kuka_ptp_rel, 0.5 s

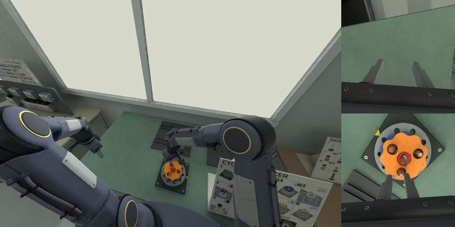R joints -40 52 3 97 -23 47 16, 378 94 107, 0 1 -100, -70 71 0, 24. L joints 23 7 -27 108 -13 51 -58, 278 500 181, 0 0 -100, 26 97 0, 60. Torso joints 589. Base. Camera 54 24 762, 73 19 -65, 25 -97 0

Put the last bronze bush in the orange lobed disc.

R: PTP_REL {A1 8.82, A2 -2.19, A3 -3.06, A4 -0.54, A5 -0.05, A6 -0.38, A7 -4.39}
R: GRIP(31.8)
L: PTP_REL {A1 0.03, A2 0.02, A3 -0.01, A4 -0.02, A5 0.03, A6 0.00, A7 -0.05}
